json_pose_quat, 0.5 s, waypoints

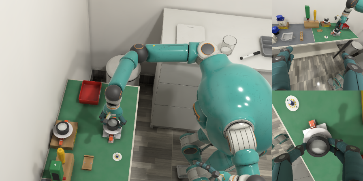R 560 -22 850, 0 1 -100, 87 -49 0, 51, tips 0 -35 145, 12 34 146, -12 34 147. L 295 384 1033, 71 -40 -58, -46 -89 5, 126, tips 0 75 145, 12 -74 147, -12 -74 147. Base. Camera 673 905 2305, -14 -60 -79, -99 14 6
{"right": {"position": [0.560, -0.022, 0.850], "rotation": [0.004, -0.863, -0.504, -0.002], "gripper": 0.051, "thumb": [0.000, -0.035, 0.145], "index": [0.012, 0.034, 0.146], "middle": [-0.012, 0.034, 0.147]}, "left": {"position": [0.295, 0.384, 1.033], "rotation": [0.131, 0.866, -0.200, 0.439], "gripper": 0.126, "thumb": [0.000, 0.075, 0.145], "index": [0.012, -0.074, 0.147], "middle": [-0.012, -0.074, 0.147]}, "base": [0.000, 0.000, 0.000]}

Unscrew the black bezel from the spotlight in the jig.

{"right": {"position": [0.560, -0.023, 0.850], "rotation": [0.005, -0.434, -0.901, -0.002], "gripper": 0.037, "thumb": [0.000, -0.025, 0.144], "index": [0.012, 0.026, 0.145], "middle": [-0.012, 0.026, 0.146]}, "left": {"position": [0.295, 0.384, 1.034], "rotation": [0.130, 0.865, -0.200, 0.440]}}
